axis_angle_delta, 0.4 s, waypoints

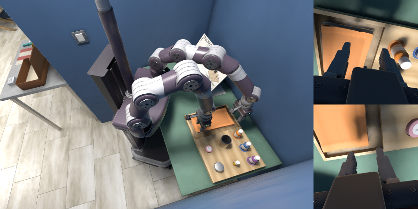R 367 -40 118, 2 1 -100, 52 -85 0, 40. L 570 79 118, 1 1 -100, 52 -85 0, 57. Base. Camera 276 -470 973, -21 51 -84, 96 27 -7

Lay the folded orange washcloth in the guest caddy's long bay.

right position: -4.6 -0.1 5.8; rotation: -0.53 0.71 -0.46 0.3; gripper: 7.9
left position: -4.5 0.0 5.3; rotation: 0.11 0.88 -0.45 0.2; gripper: 8.5
base: 0.0 0.0 0.0
